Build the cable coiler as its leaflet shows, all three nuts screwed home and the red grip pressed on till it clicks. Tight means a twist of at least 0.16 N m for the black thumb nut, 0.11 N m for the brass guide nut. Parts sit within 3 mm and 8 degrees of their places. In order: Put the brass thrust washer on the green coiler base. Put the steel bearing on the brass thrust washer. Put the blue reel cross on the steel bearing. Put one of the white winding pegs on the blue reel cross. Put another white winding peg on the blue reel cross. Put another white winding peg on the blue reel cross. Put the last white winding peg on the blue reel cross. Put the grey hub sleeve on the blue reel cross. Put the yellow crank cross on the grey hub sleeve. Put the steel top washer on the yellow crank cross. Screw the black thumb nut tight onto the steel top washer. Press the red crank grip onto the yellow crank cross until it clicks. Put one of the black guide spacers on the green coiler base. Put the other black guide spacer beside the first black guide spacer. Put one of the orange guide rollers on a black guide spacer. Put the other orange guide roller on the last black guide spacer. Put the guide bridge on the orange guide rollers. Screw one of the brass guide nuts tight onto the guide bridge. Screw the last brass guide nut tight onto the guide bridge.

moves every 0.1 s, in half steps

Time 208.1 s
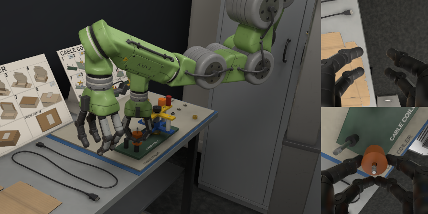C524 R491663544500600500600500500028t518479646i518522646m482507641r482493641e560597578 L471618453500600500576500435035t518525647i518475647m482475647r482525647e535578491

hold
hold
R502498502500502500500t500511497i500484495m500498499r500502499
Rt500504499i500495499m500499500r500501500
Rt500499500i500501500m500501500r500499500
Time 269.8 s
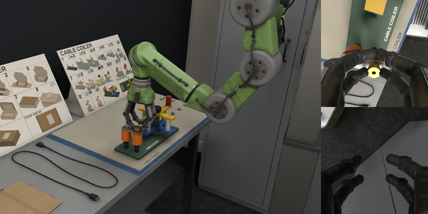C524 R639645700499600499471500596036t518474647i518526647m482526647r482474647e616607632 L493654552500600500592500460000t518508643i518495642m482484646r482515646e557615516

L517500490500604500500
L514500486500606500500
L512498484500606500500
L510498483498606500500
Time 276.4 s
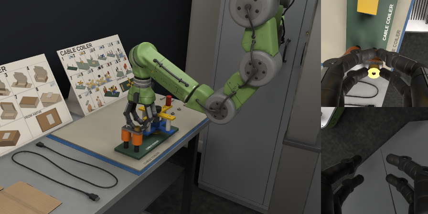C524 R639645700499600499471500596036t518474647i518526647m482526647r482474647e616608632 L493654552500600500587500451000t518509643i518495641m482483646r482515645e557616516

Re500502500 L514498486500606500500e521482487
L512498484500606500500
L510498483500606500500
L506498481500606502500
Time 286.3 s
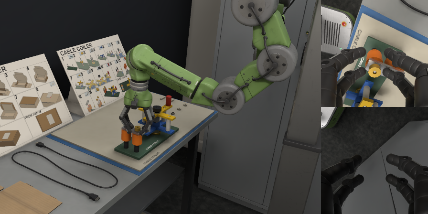C524 R639645700499600499471500596036t518474647i518526647m482526647r482474647e616607632 L491654543499600500400499506027t518522646i518479646m482478647r482522646e561607513

L512504499500444498500
hold
L500500498500498500500
hold
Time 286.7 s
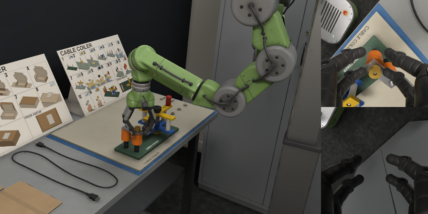C524 R639645700499600499471500596036t518474647i518526647m482526647r482474647e616607632 L492655543500600500402500481027t518522646i518479646m482478647r482522646e561608513

hold
Lt500498500i500502500m500503500r500498500
Lt500492500i500508500m500509500r500492500
Lt500496500i500502500m500503499r500497500
Lt500496499i500507498m500507498r500493498
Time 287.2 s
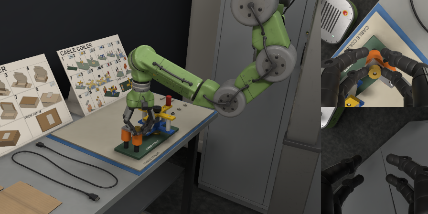C524 R639645700499600499471500596036t518474647i518526647m482526647r482474647e616607632 L492655543500600500402500481017t518516646i518483646m482483647r482519647e561608513

L500500498502502500500t500494497i500511495m500511495r500488495
Lt500491496i500515494m500516494r500484494
L500498498m500515494
L500498498500502500500i500505498
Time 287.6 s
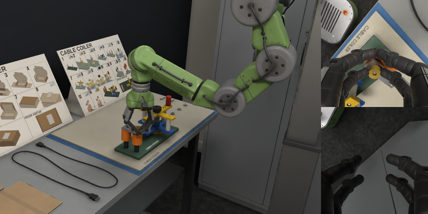C524 R639645700499600499471500596036t518474647i518526647m482526647r482474647e616607632 L492655543500600500402500482000t518509643i518496641m482484646r482517646e561608513

L498498496500516500500
L494498497500534500500
L490498497500562500500
L486498500500586502500
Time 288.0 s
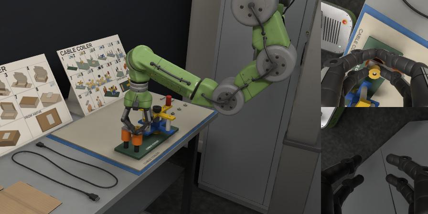C524 R639645700499600499471500596036t518474647i518526647m482526647r482474647e616607632 L490655543500600500402500518000t518509643i518496641m482484646r482517646e560607514

L486498502500596502500
L488498503500598502500
L489498507500598500500
L493498511500590500500r500485494
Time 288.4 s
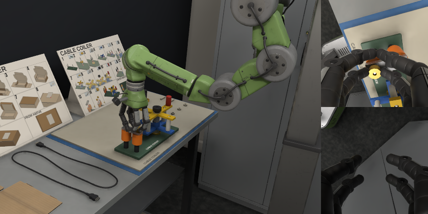C524 R639645700499600499471500596036t518474647i518526647m482526647r482474647e616607632 L487655545500600499439500579000t518509643i518496641m482484646r482517646e557604515

L499498506502556502500
L502498500
L502498498500502500500
hold
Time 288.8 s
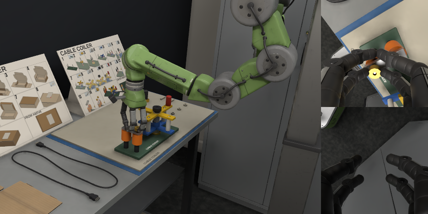C524 R639645700499600499471500596036t518474647i518526647m482526647r482474647e616607632 L487655545500600500453500588000t518509643i518496641m482485646r482517646e557603515

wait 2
Lt501500500i500500501m500512495r500487495
L504498498502496500500t500505502i500493503m500504498r500495498
L503496496502484500500t500511503i500485504m500496500r500502500
L505494493500466500500t500511503i500484504m500494501r500505501
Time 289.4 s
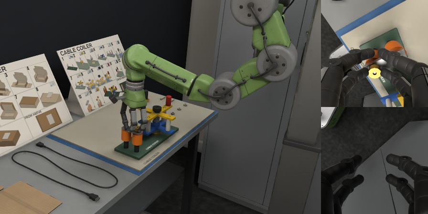C524 R639645700499600499471500596036t518474647i518526647m482526647r482474647e616607632 L487655545500600500448499585009t518514645i518490644m482483646r482518646e557603515

L509494489500434500500m500494501
L512498486500406498500
L514500486500394498500m500499500
L515500490500392500500
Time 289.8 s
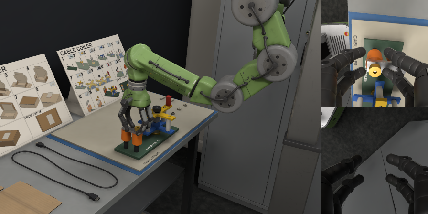C524 R639645700499600499471500596036t518474647i518526647m482526647r482474647e616607632 L490654543500600500407500537027t519521646i518479646m482478646r482521647e559606514

L518500496500392500500
L518500500500392498500
L516500502500392498500
L515500506500392500500
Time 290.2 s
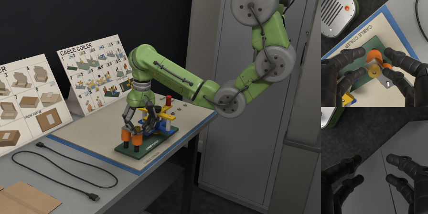C524 R639645700499600499471500596036t518474647i518526647m482526647r482474647e616607632 L493654543500600500410500457027t519521646i518479646m482478646r482522647e562609513

L513504508502392500500
L509504511502398500500
L505504507500438498500
L502502500500478498500
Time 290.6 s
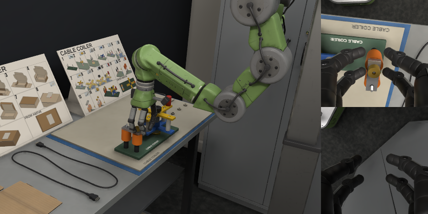C524 R639645700499600499471500596036t518474647i518526647m482526647r482474647e616607632 L495655546500600500456500410027t519521646i518479646m482478646r482522647e562612513

hold
L500498498
Lt500498500i500502500m500502500r500496500
Lt500492500i500508500m500508500r500494500
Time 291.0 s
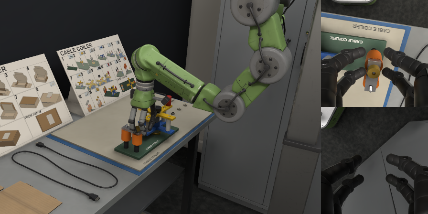C524 R639645700499600499471500596036t518474647i518526647m482526647r482474647e616607632 L495655546500600500458500409025t519520646i518479646m482479646r482520647e562612513

Lt500490500i500510500m500510500
Lt500495500i500505500m500505500r500494500
Lt500497500i500505500m500499499r500499499
Lt500496498i500507497m500510496r500490496
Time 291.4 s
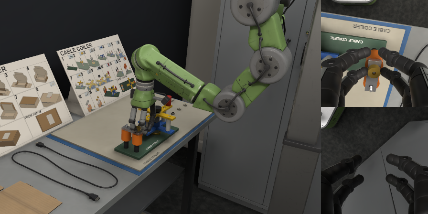C524 R639645700499600499471500596036t518474647i518526647m482526647r482474647e616607632 L495654546500600500458500409009t519512646i518488647m482482647r482517647e562612513

L500500496500502500500t500488494i500518491m500522490r500479490
Lt500482490i500526485m500532484r500469484
Lt500483490i500524485m500535481r500466481
Lm500535481r500466481
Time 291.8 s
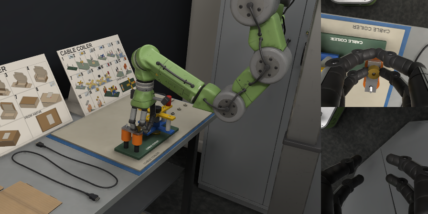C524 R639645700499600499471500596036t518474647i518526647m482526647r482474647e616607632 L495655546500600500457500410000t519506643i518496642m482484646r482515646e562612513

L500498498502506502500
L497498494502526502500
L493498491500546500500
L491498491500556500500m500534481
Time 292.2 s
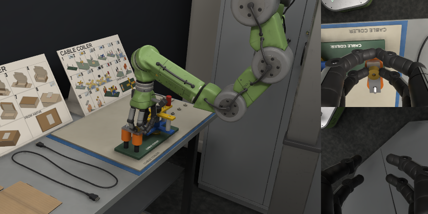C524 R639645700499600500471500596036t518474647i518526647m482526647r482474647e616607632 L495655544500600500437500422000t519506643i518496642m482485646r482514646e562612513

L491498493500560502500
L489498495500560502500
L489498495500560500500
L490498497500560500500
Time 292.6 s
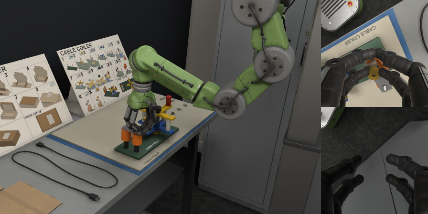C524 R639645700499600500471500596036t518474647i518526647m482526647r482474647e616607632 L493655543501600500410500457000t519506643i518496642m482485646r482514646e562610513

L490498499500560502500e498486500
Re500500498 L490498501500560502500e498484500
L490498503500560502500
L491498505502560500500
